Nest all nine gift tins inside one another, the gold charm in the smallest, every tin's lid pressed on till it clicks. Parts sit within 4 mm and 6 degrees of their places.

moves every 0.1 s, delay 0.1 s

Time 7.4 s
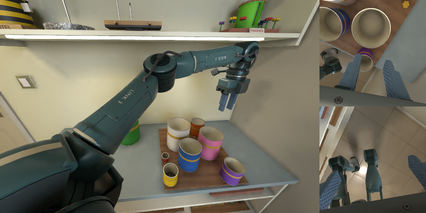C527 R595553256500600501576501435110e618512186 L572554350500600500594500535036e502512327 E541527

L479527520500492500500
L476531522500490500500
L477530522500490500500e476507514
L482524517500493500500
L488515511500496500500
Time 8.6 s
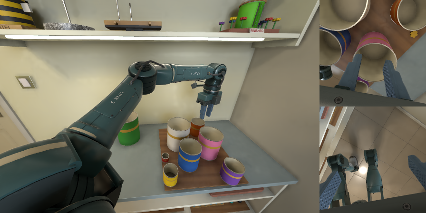C527 R595553256500600501576501435110e618512185 L559571363500600500587500550036e488518336 E541527

B506497475
B511495457
B515493443
B517492435
B517491432
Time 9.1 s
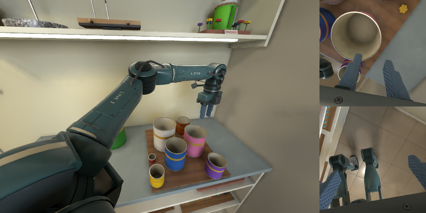C527 R595553256500600501576501435110e619512188 L559571363500600500587500550036e484518335 E541527

B515492437
L500500500 B513493446
B510495459
B506497477
hold
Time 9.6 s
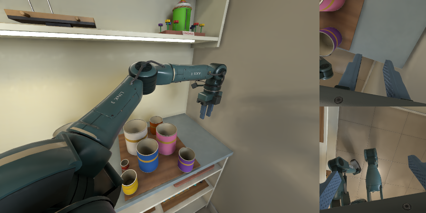C527 R595553256500600501576501435110e618512186 L559571363500600500587500550036e487518336 E541527

hold
hold
hold
hold
L495504504
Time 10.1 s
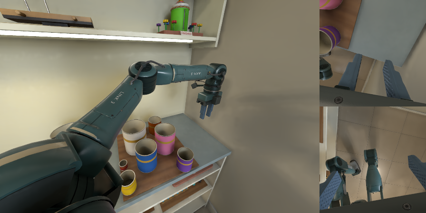C527 R595553256500600501576501435110e618512185 L559571363500600500587500550036e488518336 E541527

L489509510500499500500
L480517519500496500500
L473522525500492500500
L467526530500488500500
L465526532500487500526
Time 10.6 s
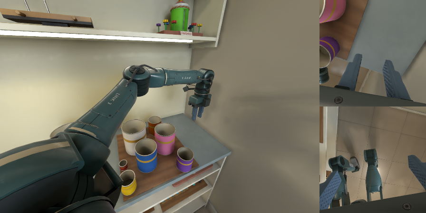C527 R595553256500600501576501435110e618512185 L550579371500600500582500557036e482521339 E541527

L465525532500486500500
L466526532500486500500
L467527532500487500500
L467529532500487500500
L467530531500486500500e492514504
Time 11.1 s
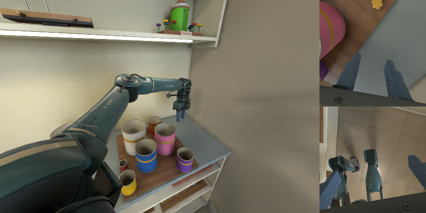C527 R595553256500600501576501435110e618512185 L534591386500600500568500574039e472528344 E541527

L468531530501486500500
L472530527501488500500
L477530523500490500500
L486525514
L494519506
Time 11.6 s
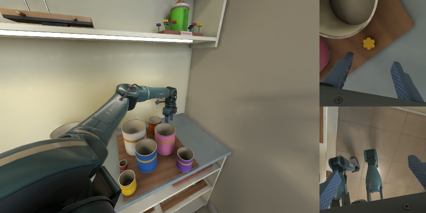C527 R595553256500600501576501435110e619512185 L518608402501600500548500588062e470537345 E541527

L499510501
hold
hold
hold
L500506500
L501512500
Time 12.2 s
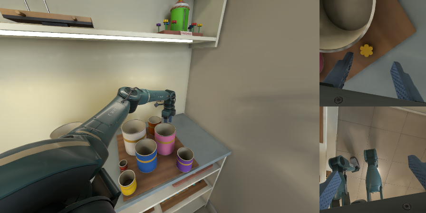C527 R595553256500600501576501435110e618512185 L517612403501600500548500587062e470541345 E541527

L502519499
L502521499
L501521499
L500516499
L500508500
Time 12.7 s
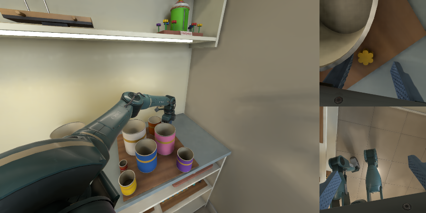C527 R595553256500600501576501435110e618512185 L517622402500600500548500587062e472546345 E541527

L500502500
hold
L500500499500500500460
L500500500500499500460
L500500500500499500461
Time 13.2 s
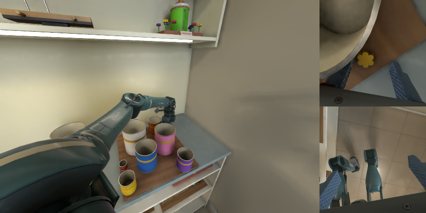C527 R595553256500600501576501435110e618512185 L517623402501600500548500588054e473547345 E541527

L500500500500500500500
hold
hold
hold
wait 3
L500493500
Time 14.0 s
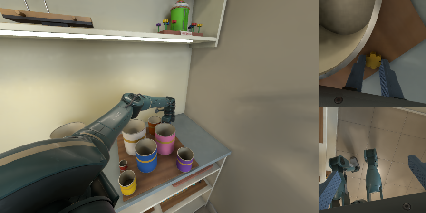C527 R595553256500600501576501435110e618512185 L517623402501600500548499588024e473547345 E541527

L500484500
L500469500
L500457501
L500449501
L500447500
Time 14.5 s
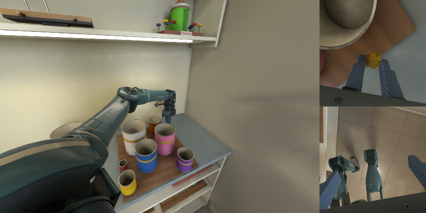C527 R595553256500600501576501435110e618512185 L517612402501600501548499588024e470540345 E541527

L500448500
L500451500
L500463500
L500476500
L500489500
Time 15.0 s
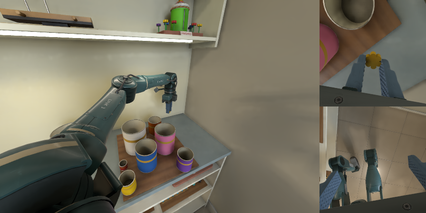C527 R595553256500600501576501435110e618512186 L517585402501600500548499588024e469530344 E541527

hold
hold
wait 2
B499500501
B494503511
B485508529
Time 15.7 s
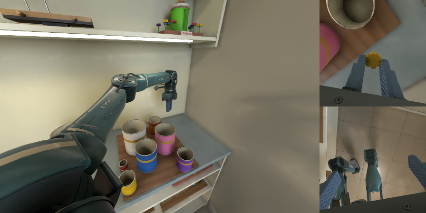C527 R595553256500600501576501435110e618512185 L517583402500600500548500588024e470528344 E541527

B477512546
B473514554
B474513549
B482509535
B492504516
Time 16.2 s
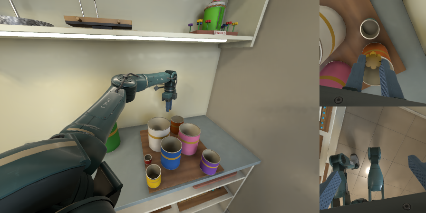C527 R595553256500600501576500435110e620512184 L517583402501600500548499588024e472529345 E541527

L502500500500500501500
hold
hold
L499500500
hold
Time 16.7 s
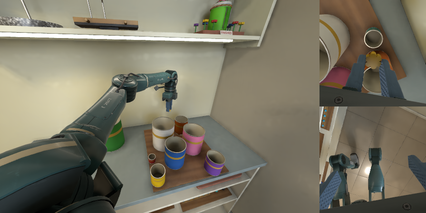C527 R595553256500600501576501435110e619512185 L517583402500600500548500588024e470529344 E541527

hold
L499500500
L493501498500502500500
L484503495500506500500
L471504491500511500500
L460504486500514500500
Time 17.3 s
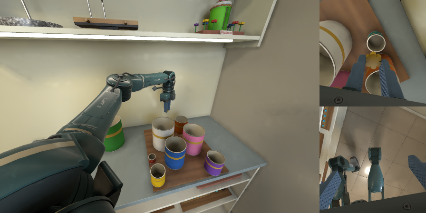C527 R595553256500600501576501435110e618512185 L513584401500600501553499585024e465528344 E541527

L454504480500517500500
L454503475499518500500
L457499470499518500500
L460496465499518500500
L467495459500518500500
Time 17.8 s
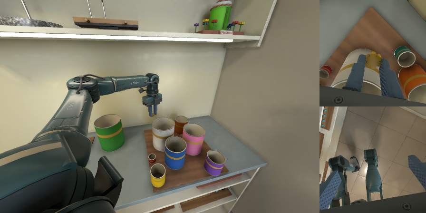C527 R595553256500600501576501435110e618512185 L492585391500600501574499567024e436529340 E541527

L474495454499518501500
L485498450499518501500
L495503448499518501500
L505510449499518501500
L513516451499518500500
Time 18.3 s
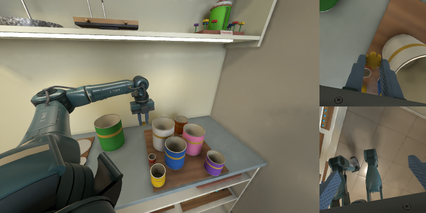C527 R595553256500600501576501435110e619512185 L481585364500600502593499537024e415537330 E541527

L519523455499518500500e501499500
L521527459499518500500
L521531466500518500500
L517533474500516500500
L510528485499510500500
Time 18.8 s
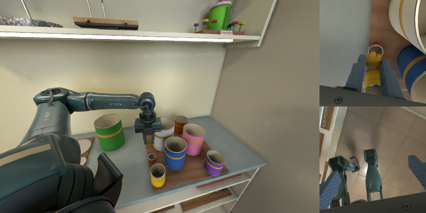C527 R595553256500600501576501435110e618512185 L490598343500600501600500505024e415537330 E541527

L504520494499505500500
L501510499
hold
L500500501
hold
hold
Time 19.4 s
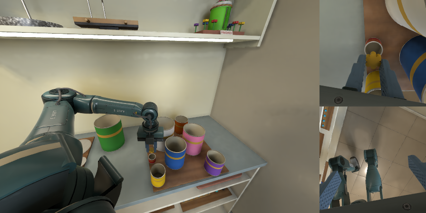C527 R595553256500600501576501435110e618512185 L492605341500600501600500498024e418538332 E541527

hold
L500506500
L501513499
L501519499
L500521499e500509502
L499518499e500509501
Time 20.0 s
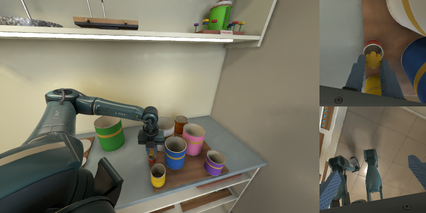C527 R595553256500600501576501435110e618512185 L493611341500600501600500498024e419538333 E541527

L499514499500500499510
L500507500500500499505
hold
hold
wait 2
L501493500
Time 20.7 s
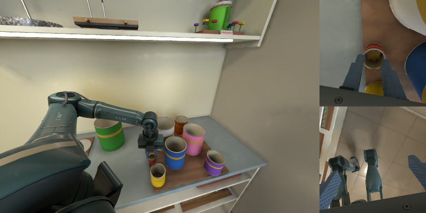C527 R595553256500600501576501435110e618512185 L492616340501600501600499498029e420541333 E541527

L499485500
L493480500
L485481500
L470484501
L457487502500499501497
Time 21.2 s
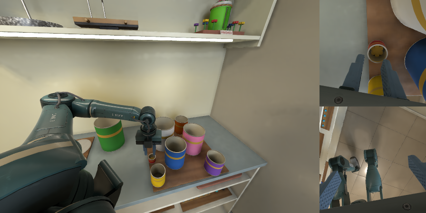C527 R595553256500600501576501435110e618512185 L489609340501600501600499498029e415541330 E541527

L448490502500495501500
L446493501500491501500
L444495501500487500500e467529448
L444495501500484500500
L444496502500482501500
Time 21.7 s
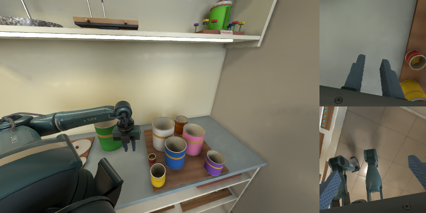C527 R595553256500600501576501435110e618512185 L467604341500600501600500507026e396553308 E541527

L444497502500481501500
L444497502500481501500e487502458
L444496501500481501500e489491462
L444496501500482501500e491489465
L444496501500482501500e493487468
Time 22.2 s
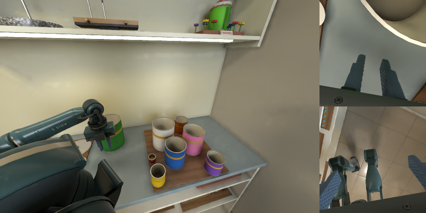C527 R595553256500600501576501435110e619512185 L437602342500600501592499539026e387558284 E541527

L445497501500482501500e495489472
L445497501500482500500e497494475
L445498499500482500500e499499480
L444498497500482501500e500501483
L445499494500482501500
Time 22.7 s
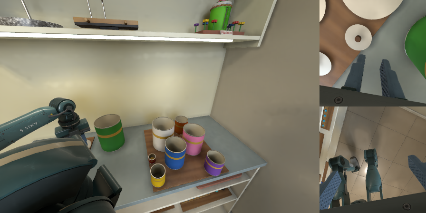C527 R595553256500600501576501435110e618512185 L405600342500600501572499569026e385554270 E541527

L446499492500482501500
L446501489500482501500e500498488
L446501488500483500500e501502489
L446502486500487500500e501502491
L448503485500492501500
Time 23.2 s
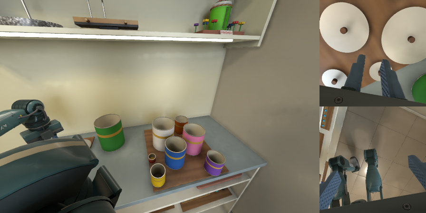C527 R595553256500600501576501435110e618512185 L377600338500600501547500588026e385554263 E541527

L448505484500496501500
L448505483
L448507483e500499504
L451509483e500502508
L457512485
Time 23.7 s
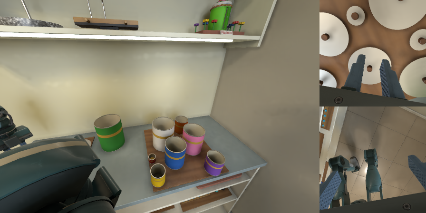C527 R595553256500600501576501435110e618512185 L349603329500600500540500592026e385553262 E541527

L466515488
L479516493
L491515498
L498509500
hold
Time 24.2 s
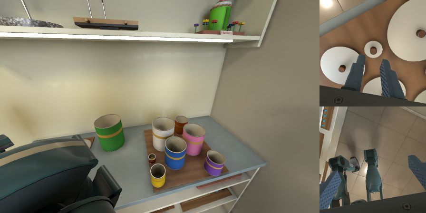C527 R595553256500600501576501435110e619512185 L334610324500600501540500592026e385554267 E541527

hold
hold
hold
L500505501
L500512501
L500519501
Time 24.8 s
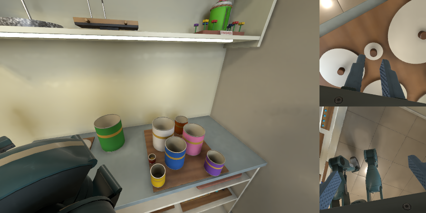C527 R595553256500600501576501435110e618512185 L334612324499600501540500592026e385555267 E541527

L500523501500500499494
L500521501
L500515500
L500507500
hold
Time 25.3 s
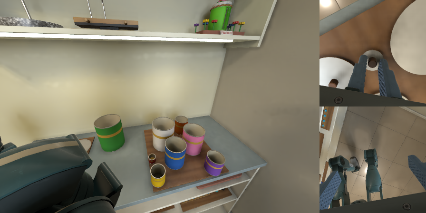C527 R595553256500600501576501435110e619512185 L334621324500600501540499592020e386559269 E541527

hold
L501500500500500500480
hold
hold
hold
hold
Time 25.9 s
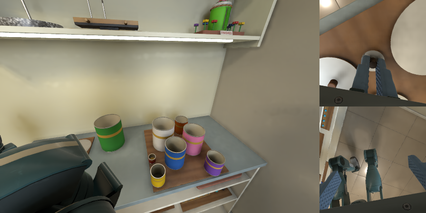C527 R595553256500600501576501435110e619512185 L334622324500600501540499592012e386559269 E541527

hold
L500492500e500501499
L502484501
L512478505
L524477509
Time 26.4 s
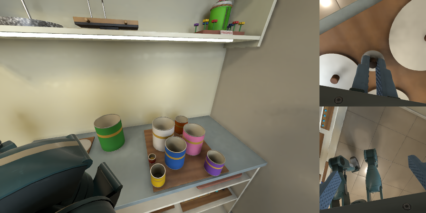C527 R595553256500600501576501435110e619512185 L335617324500600501540500592012e386559268 E541527

L537479514
L547482517500501500500
L553486517500504500500e501501489
L555489517500507499500e501503494
L555493516500510499500e501504497
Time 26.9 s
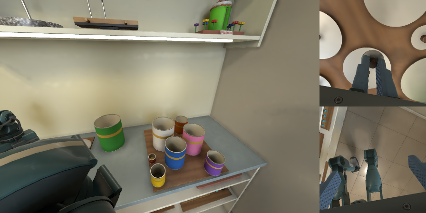C527 R595553256500600501576501435110e618512186 L357608332499600501543500590013e385556262 E541527

L556495515500513499500e500501502
L557497513500514499500e500501503
L557498511500514499500e500502506
L558499508500515499500e500503509
L558500506500515500500e499500510
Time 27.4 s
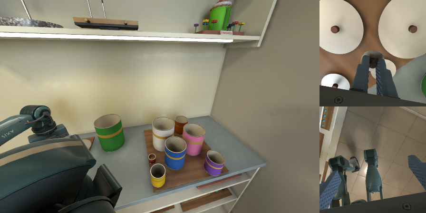C527 R595553256500600501576501435110e618512185 L387606339500600501563500578013e385557263 E541527

L558500504500514500500e499499513
L558500503500514499500e500501517
L557499502500514499500e501501522
L558499502500515499500e501500526
L558497501500515500500e502496532
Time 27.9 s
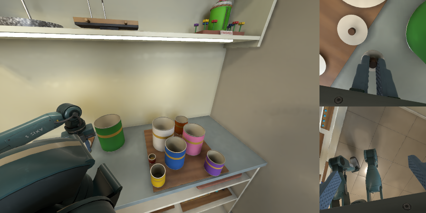C527 R595553256500600501576501435110e619512185 L414605340500600501579500561013e385557270 E541527

L558496501499514500500e503494537
L557495501499514499500e507495542
L558495502500514499500e511495546
L558494502500514499500
L557493501500515500500
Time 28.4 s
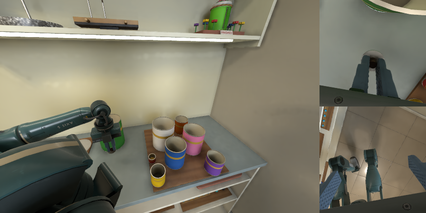C527 R595553256500600501576501435110e618512185 L448603341500600501593500536013e388554291 E541527

L558494501500515499500
L558495501500514499500
L558496501500514499500
L556498501500514500500
L550502501500512500500
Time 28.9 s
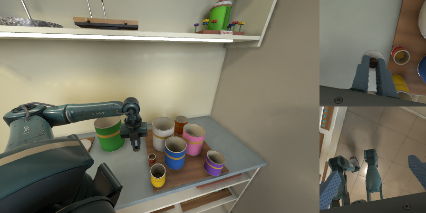C527 R595553256500600501576501435110e618512185 L475600341500600500599500513013e403546319 E541527

L540506501500510499500
L524511501500506499500
L511513501
L502510500
hold
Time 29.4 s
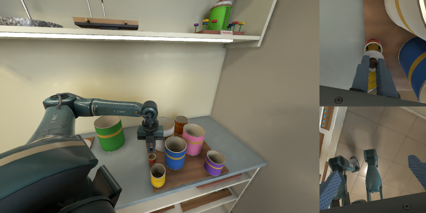C527 R595553256500600501576501435110e618512185 L493605342500600500600500498013e418542332 E541527

hold
hold
L500507501
L500514501
L500520500
L500520500
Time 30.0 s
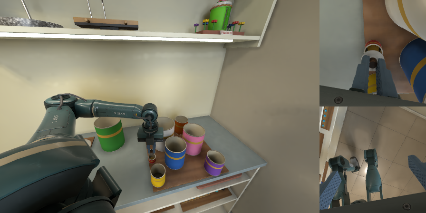C527 R595553256500600501576501435110e618512185 L492607342500600500600500499013e418543332 E541527

L500515500
L500508500
L500505500
Re500500499 L500504500e502497501
hold
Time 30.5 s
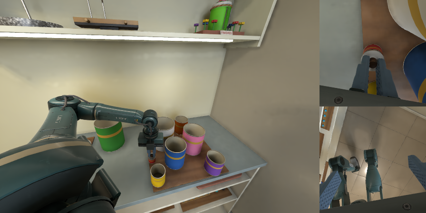C527 R595553256500600501576501435110e618512185 L492615342501600500600499499013e419544333 E541527

hold
hold
L500506500
L500510500
L500514500499500501500
L499516500
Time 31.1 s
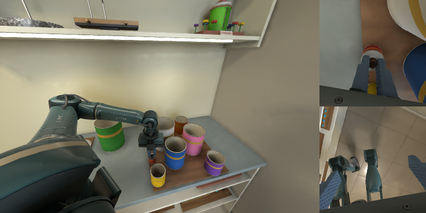C527 R595553256500600501576501435110e618512186 L493615342501600501600499499013e419544334 E541527

L499517500
hold
hold
L499508500499500500500
L499500500
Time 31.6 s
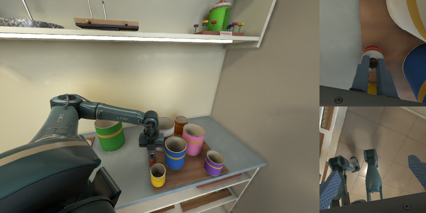C527 R595553256500600501576501435110e619512186 L493616342500600501600500498013e420544334 E541527

L499492500
L498483501
L494473507
L489469515
L482469527
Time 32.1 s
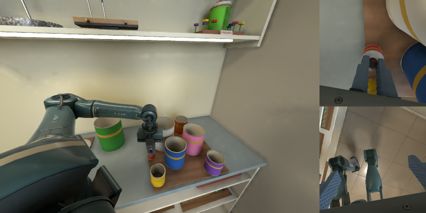C527 R595553256500600501576501435110e618512185 L491607344500600500600500498013e418543332 E541527

L478472537500498500500
L477477544500495500500
L480482548501492500500
L489486551501491500500
L499490553501491500500
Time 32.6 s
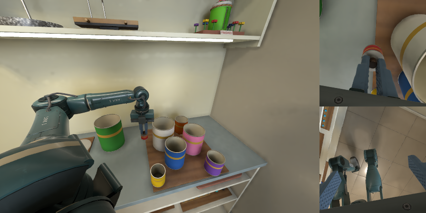C527 R595553256500600501576501435110e618512185 L481595365501600500600499507013e413542329 E541527

L512494553500491501500e533488521
L523497550501491501500e542486524
L533499544501491500500
L541502538501490500500
L547503533501490500500
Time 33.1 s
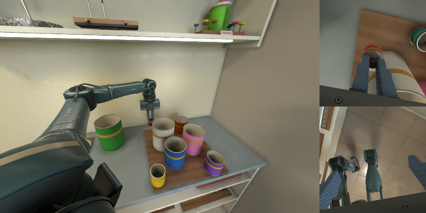C527 R595553256500600501576501435110e618512185 L490592390501600499597499523013e431537339 E541527

L550504529501491500500
L549506523501493500500
L544508518501494500500
L531511511
L517512505
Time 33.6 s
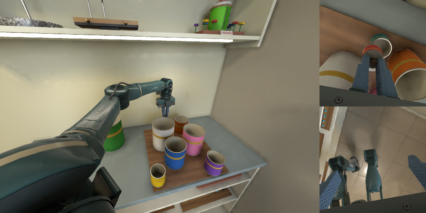C527 R595553256500600501576501435110e618512185 L512594402501600499594499535013e461538346 E541527

L506508502
hold
hold
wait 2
L500504500
L500509501
